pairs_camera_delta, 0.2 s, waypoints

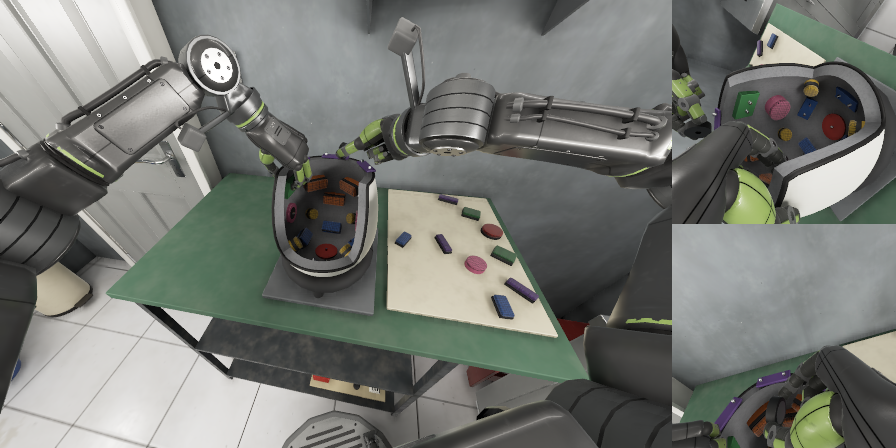R 23 -147 438, -77 18 62, 46 -52 72, 16, tips 15 26 124, 15 67 125, 7 45 62, -10 43 55, -22 42 51. L -104 -93 481, -12 40 91, -95 -31 1, 26, tips 8 -20 123, 21 -61 125, 8 -61 125, -10 -43 56, -22 -41 51. Base. Camera 507, 0 -73 -68

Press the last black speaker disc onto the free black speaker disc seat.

R: position x=-32 y=+29 z=-24 rotation rx=-4.4 ry=-2.0 rz=-4.4 grip=-15 thumb thumb_x=+1 thumb_y=+15 thumb_z=-4 index index_x=+2 index_y=-14 index_z=-4 middle middle_x=+0 middle_y=+0 middle_z=+0 ring ring_x=+0 ring_y=-1 ring_z=+1 little little_x=+0 little_y=+0 little_z=+0 | L: position x=+1 y=+1 z=+1 rotation rx=+0.0 ry=+0.2 rz=+0.4 grip=-15 thumb thumb_x=+11 thumb_y=-55 thumb_z=-29 index index_x=-1 index_y=+26 index_z=-12 middle middle_x=-3 middle_y=+24 middle_z=-15 ring ring_x=+0 ring_y=+1 ring_z=+0 little little_x=+1 little_y=+1 little_z=+1 | base forward=+0 left=+0 turn_left=+0.0
